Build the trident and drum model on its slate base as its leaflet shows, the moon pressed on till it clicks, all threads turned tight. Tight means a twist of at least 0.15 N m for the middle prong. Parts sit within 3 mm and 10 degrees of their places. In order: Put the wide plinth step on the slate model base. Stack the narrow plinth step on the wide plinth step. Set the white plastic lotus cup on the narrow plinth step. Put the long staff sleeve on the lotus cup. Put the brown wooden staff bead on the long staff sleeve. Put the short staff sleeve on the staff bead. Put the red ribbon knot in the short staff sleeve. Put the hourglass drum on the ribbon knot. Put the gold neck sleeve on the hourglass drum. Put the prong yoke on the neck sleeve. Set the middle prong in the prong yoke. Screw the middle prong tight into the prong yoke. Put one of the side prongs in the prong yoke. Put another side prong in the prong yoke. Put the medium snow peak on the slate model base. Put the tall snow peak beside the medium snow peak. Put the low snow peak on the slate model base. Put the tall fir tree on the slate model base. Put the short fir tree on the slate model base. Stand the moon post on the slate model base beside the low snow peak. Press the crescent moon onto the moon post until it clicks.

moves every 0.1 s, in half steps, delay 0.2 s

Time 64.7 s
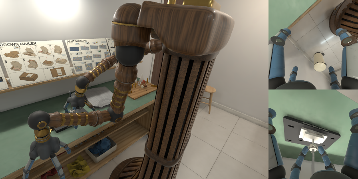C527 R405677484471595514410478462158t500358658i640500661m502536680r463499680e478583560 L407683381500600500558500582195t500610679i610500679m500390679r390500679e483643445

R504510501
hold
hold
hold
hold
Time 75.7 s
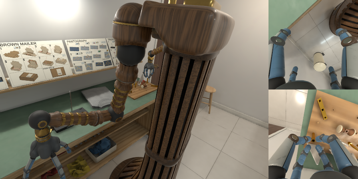C527 R563672693500600500404500473030t500475679i525500679m500525679r475500679e607548614 L407682382500600500558500582195t500610679i610500679m500390679r390500679e482643445

R501526496
R501532496
R501526494
R501512496e487508504
hold
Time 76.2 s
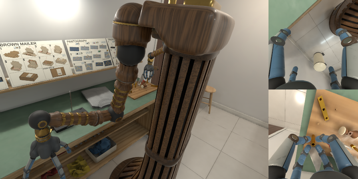C527 R563679693500600500404500473030t500475679i525500679m500525679r475500679e606553614 L407682382500600500558500582195t500610679i610500679m500390679r390500679e482643445

hold
hold
R500498498
Rt500502500i497500500m500497500r503500500
Rt500505500i495500500m500495500r505500500
Ri494500500r505500500
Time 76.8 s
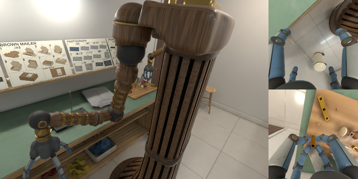C527 R563680693500600500404500473030t500475679i525500679m500525679r475500679e605553614 L407682382500600500558500582195t500610679i610500679m500390679r390500679e482643445

Rt500505500i494500500m500495500r505500500
Rt500505500i494500500m500495500r505500500
Rt500505500i494500500m500495500r506500500
Rt500505500i494500499m500494500r506500500
Rt500500499i498500499m500497500r501500500
